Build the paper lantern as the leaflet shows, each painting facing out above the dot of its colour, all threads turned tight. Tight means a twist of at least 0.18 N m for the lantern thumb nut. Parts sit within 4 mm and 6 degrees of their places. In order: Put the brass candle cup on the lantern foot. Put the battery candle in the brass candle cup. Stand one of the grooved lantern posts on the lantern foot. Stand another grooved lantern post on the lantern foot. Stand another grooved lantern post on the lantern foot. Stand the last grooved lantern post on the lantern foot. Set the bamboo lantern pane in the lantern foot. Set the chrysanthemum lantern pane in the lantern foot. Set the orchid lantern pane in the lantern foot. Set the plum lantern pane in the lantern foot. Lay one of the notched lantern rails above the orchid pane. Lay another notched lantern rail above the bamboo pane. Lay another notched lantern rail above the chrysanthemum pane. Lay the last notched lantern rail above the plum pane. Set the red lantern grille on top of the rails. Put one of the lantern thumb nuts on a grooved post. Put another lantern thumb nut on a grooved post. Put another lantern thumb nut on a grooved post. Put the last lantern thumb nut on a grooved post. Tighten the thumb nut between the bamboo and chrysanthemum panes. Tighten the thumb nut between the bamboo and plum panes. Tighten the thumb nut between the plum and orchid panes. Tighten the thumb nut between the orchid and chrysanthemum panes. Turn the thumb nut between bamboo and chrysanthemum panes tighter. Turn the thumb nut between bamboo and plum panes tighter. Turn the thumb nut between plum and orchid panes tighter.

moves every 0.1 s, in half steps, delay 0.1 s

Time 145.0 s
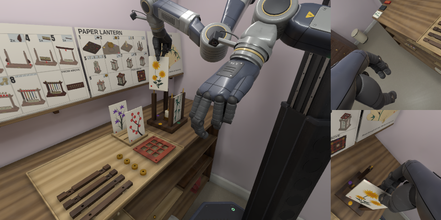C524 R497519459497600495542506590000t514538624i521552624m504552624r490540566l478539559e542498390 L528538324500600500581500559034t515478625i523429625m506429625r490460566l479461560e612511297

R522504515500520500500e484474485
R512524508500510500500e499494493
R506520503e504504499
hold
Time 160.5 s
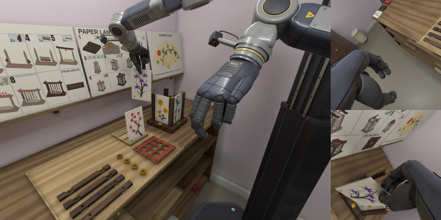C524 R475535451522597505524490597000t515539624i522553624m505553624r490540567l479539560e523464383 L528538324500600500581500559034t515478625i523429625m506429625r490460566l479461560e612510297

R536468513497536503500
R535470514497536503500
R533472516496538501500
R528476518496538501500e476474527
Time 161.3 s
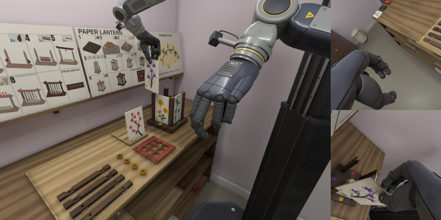C524 R487523457516598489573496568000t515539625i522553624m505553624r490540567l479539560e515455391 L528538324500600500580500559034t515478625i523429625m506429625r490460566l479461560e612511297

R514492528497536503500e477486546
R514492528497536503500
R514490525497536503500
R514492525497536503500
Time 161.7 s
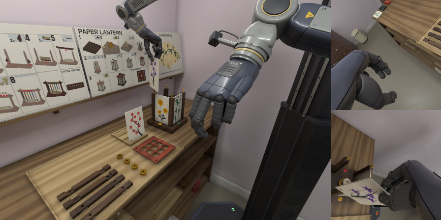C524 R490522462510598482589499545000t515539625i522553624m505553624r490540567l479539560e510451401 L528538324500600500581500559034t515478625i523429625m506429625r490460566l479461560e612511297

R513492526497538503500
R513492526496538504500e485488552
R516490526496536504500e486486550
R516490526497536503500e491484546
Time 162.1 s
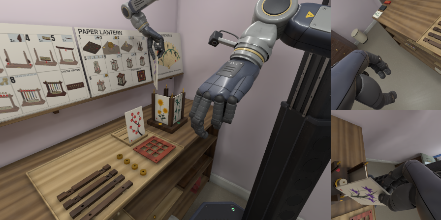C524 R492520467503598478598501518000t515539625i522553624m505553624r490540567l479539560e507449411 L528538324500600500581500559034t515478625i523429625m506429625r490460566l479461560e612511297

R514492525497538503500
R513492523497538503500
R514492525497536503500
R514490525497536503500e498482548 Le499504501
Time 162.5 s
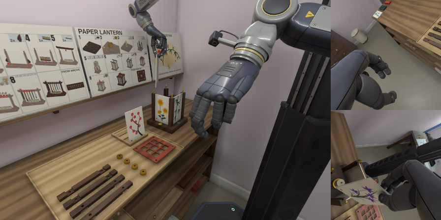C524 R494519473494597476599503490000t515539625i522553624m505553624r490540567l479539560e505447421 L528538324500600500581500559034t515478625i523429625m506429625r490460566l479461560e612510297

R516492523496536504500e498478551
R516492523496536504500e501478548
R516492523497538503500e503470551
R513496523497536503500e506472546
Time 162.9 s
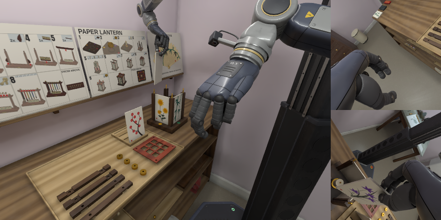C524 R496517478485596476593505463000t515539625i522553624m505553624r490540567l479539560e505443431 L528538324500600500581500559034t515478625i523429625m506429625r490460566l479461560e612510297

R513504520497532503500
R509520513499520501500
R506532503500510500500
R501524499500504500500
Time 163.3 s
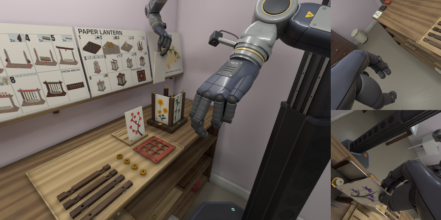C524 R498519483479595479582505442000t515539625i522553624m505553624r490540567l479539560e506440440 L528538324500600500581500559034t515478625i523429625m506429625r490460566l479461560e612510297

hold
hold
hold
hold
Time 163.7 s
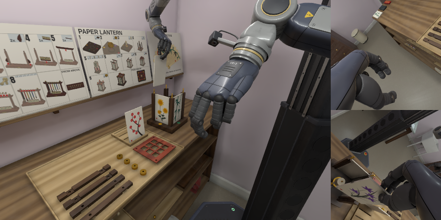C524 R498522483479595479581505441000t515539625i522553624m505553624r490540567l479539560e506442441 L527538324500600500580500559034t515478625i523429625m506429625r490460566l479461560e612510297

hold
hold
R503498497
hold
hold
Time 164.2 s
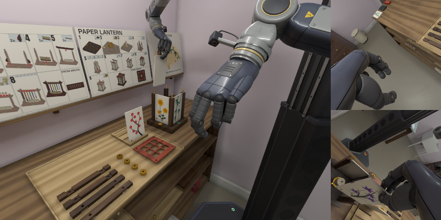C524 R498522483479595479581505441000t515539625i522553624m505553624r490540567l479539560e506442440 L528538324500600500581500559034t515478625i523429625m506429625r490460566l479461560e612510297

hold
R500500494505498493500
R498506491508496488500
R496518493
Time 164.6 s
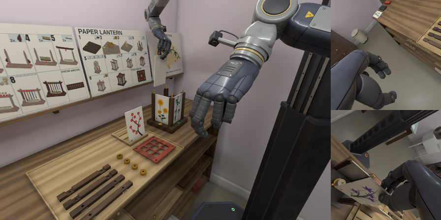C524 R498522482482596481581504442000t515539625i522553624m505553624r490540567l479539560e506443439 L528538324500600500580500559034t515478625i523429625m506429625r490460566l479461560e612510297

R500526497e501512507
R503528500500500500500
R504522499
R504512499
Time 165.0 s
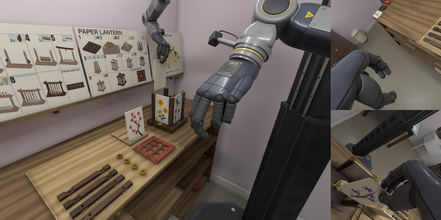C524 R498528482485597482582502443000t515539625i522553624m505553624r490540567l479539560e505446439 L528538324500600500580500559034t515478625i523429625m506429625r490460566l479461560e612510297

hold
hold
hold
R503502500499500501500
R503506503497500500500
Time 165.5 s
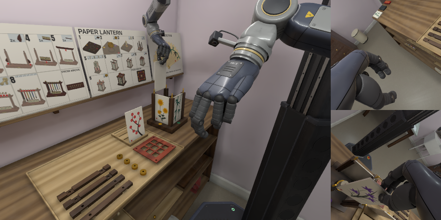C524 R498529482485597482582502443000t515539625i522553624m505553624r490540567l479539560e506447440 L528538324500600500581500559034t515478625i523429625m506429625r490460566l479461560e612510297

R503508503497500500500
R503508500
R504510499
R503512497
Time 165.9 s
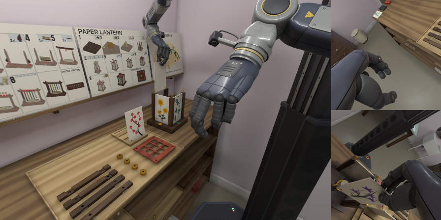C524 R498531482484597480582501443000t515539625i522553624m505553624r490540567l479539560e506449441 L528538324500600500580500559034t515478625i523429625m506429625r490460566l479461560e612510297

hold
hold
hold
R503514500
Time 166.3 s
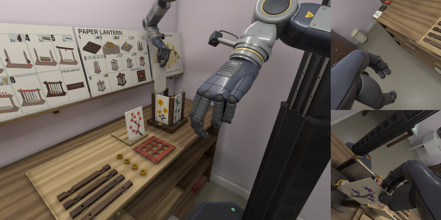C524 R498532482484597480582501443000t515539625i522553624m505553624r490540567l479539560e506450442 L528538324500600500580500559034t515478625i523429625m506429625r490460566l479461560e612510297

R503530500
R503548500e507526513
R501562499e508536520
R503568500e510542523
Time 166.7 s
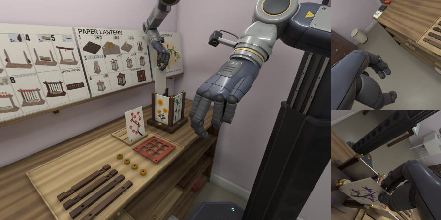C524 R498539482484597480582501443000t515539625i522553624m505553624r490540567l479539560e507454443 L528538324500600500581500559034t515478625i523429625m506429625r490460566l479461560e612510297

R503568500
R503568500
R504568499
R504566499
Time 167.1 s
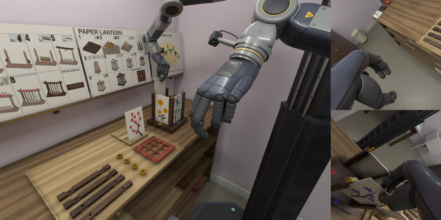C524 R498554483485597480582501443000t515539625i522553624m505553624r490540567l479539560e510464448 L528538324500600500580500559034t515478625i523429625m506429625r490460566l479461560e612511297

R501564499
R501552499
R503538500
R503526500
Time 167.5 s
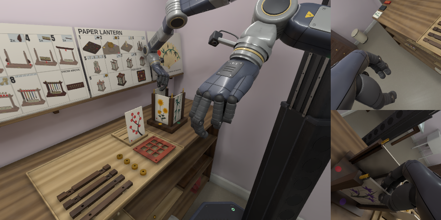C524 R498569482485597480582501443000t515539625i522553624m505553624r490540567l479539560e516476455 L528538324500600500581500559034t515478625i523429625m506429625r490460566l479461560e612511297

R501518499
hold
hold
Ri498498500m500498500
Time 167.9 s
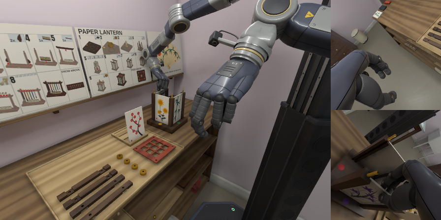C524 R498573483484597480582501443000t514539625i522553624m505553624r490540567l479539560e518478457 L528538324500600500580500559034t515478625i523429625m506429625r490460566l479461560e612511297

Ri498497500m499497500
Rt500507498i499497499m500497499
Rt500502499i501498499m500498499
Rt500499500i501500499m501500499
Rt500498500i501502500m500502500
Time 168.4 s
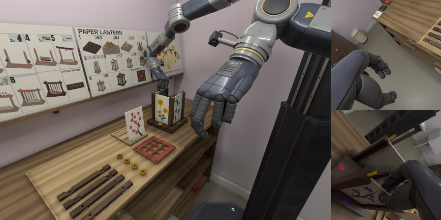C524 R498573483484597480582502443001t514538625i521554625m504554625r490540567l479539560e518478456 L528538324500600500580500559034t515478625i523429625m506429625r490460566l479461560e612511297

Rt500497500i500503500m500504500
Rt500496500i500504500m500505500
Rt501495500i501505500m501505500
Rm501504501
